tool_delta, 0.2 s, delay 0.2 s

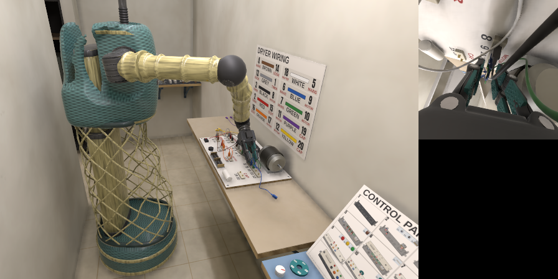R 241 673 1159, 20 59 -78, 97 0 24, 26. Base. Camera 1589, 2 45 90, 100 -3 0

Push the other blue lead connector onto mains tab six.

R442498488529521526500 B500500500
